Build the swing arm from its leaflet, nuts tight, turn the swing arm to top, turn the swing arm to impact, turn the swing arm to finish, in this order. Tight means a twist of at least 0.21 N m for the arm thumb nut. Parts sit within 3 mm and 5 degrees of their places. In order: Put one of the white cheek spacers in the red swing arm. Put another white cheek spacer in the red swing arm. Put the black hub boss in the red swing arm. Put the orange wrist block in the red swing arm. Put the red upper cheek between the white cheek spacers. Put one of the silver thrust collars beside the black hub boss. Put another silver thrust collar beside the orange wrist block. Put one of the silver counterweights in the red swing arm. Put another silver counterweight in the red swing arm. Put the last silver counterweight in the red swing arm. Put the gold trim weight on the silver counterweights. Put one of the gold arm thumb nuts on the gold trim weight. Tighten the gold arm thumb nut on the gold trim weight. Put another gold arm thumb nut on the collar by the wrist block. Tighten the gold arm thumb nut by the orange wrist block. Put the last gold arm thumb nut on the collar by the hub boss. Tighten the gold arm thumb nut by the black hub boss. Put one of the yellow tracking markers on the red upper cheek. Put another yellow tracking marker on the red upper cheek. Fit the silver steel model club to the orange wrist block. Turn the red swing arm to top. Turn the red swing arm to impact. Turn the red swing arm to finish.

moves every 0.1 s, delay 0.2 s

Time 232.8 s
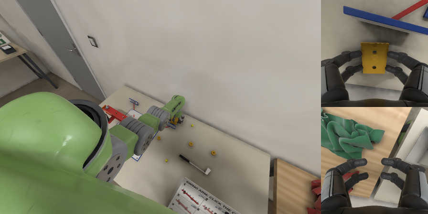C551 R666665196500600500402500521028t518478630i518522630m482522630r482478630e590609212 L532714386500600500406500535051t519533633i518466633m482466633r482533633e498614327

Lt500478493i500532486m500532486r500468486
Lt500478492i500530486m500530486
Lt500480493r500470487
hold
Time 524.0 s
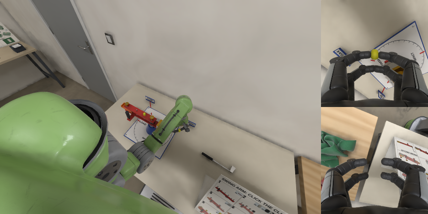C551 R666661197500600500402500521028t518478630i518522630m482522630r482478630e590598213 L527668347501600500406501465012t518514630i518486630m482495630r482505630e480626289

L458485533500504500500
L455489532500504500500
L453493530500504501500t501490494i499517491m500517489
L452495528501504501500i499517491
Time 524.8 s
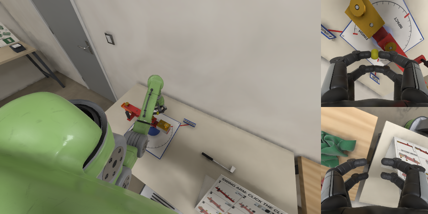C551 R666661197500600500402500521028t518478630i518522630m482522630r482478630e591598213 L491660372501600500403501477012t519514630i518486630m482495630r482505630e473622301

L448499522501504501500i499516491
L449500521501504501500i499517491
L453500519501504501500i499517491
L460501516501503500500i499516491
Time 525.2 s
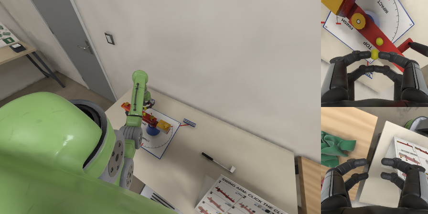C551 R666661197500600500402500521028t518478630i518522630m482522630r482478630e591598213 L470660381500600499401500483012t518514630i518486630m482495630r482505630e467621309

L473506511501502500500i498517490
L484509506i498517490
L493507502501501501500i498517490
Li498516490
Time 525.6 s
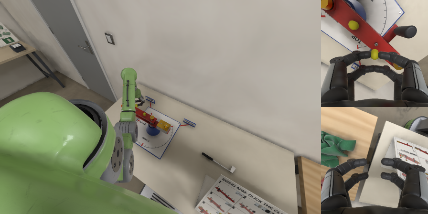C551 R666660197500600500402500521028t518478630i518522630m482522630r482478630e591598212 L458662386501600499401501486012t518514630i518486630m482495630r482505630e463621313

Li498516490
Li498516490
Li498516491
Li498516491
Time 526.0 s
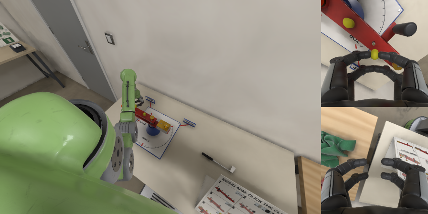C551 R666661197500600500402500521028t518478630i518522630m482522630r482478630e591598213 L457663387500600500401500487012t518514630i518486630m482495630r482505630e462622313

Li498516491
L500501499i498516491
Li498516491
Li498516491
L499499499i498516491
Li498516491e500484498
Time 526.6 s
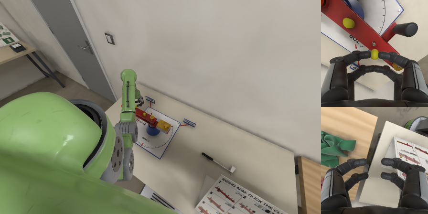C551 R666661197500600500402500521028t518478630i518522630m482522630r482478630e591598213 L457663387500600500401500487012t518514630i518486630m482495630r482505630e463623313

Li498516491
Li498516491
Li498516491
Li498516491
Li497516491
Li497516491
Li497516491
Li497516491
Li497516491
L499500498i497516491
L500500496i497516491
L501500494i497516491
L501499494i497516491
L500499494i497516491
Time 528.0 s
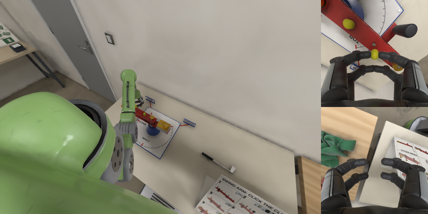C551 R666661197500600500402500521028t518478630i518522630m482522630r482478630e591598212 L457663386500600500401500487012t518514630i518486630m482495630r482505630e463623312

L500501495499500500500i497516491
L500503496i497516491
L500504497i497516491
L500505498i497516491
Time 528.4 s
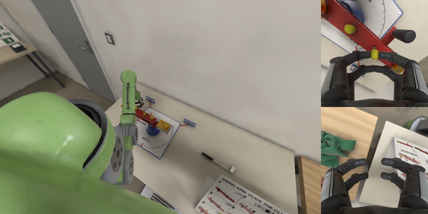C551 R666661197500600500402500521028t518478630i518522630m482522630r482478630e591598213 L458663384500600500401500487012t518514630i518486630m482495630r482505630e463623310

L500505499i497516491
L499505499i497516491
L499505499i497516491
L499505500i497516490
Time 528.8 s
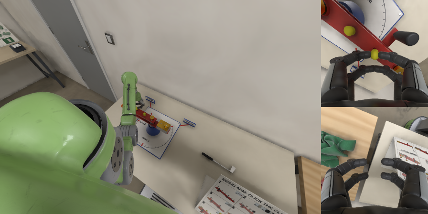C551 R666661197500600500402500521028t518478630i518522630m482522630r482478630e591598213 L458665383500600500401500487012t518514630i518486630m482495630r482505630e463624310

L499505500i496516490
L499505499i496516491
L499505499i496516491
L499505499i496516491
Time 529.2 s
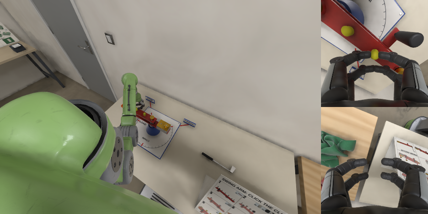C551 R666661197500600500402500521028t518478630i518522630m482522630r482478630e591598213 L458668383500600499401500487012t518514630i518486630m482495630r482505630e463625309

L499505499i496516491
L499505499i496516491
L499506499i496516491
L499507499i496516491
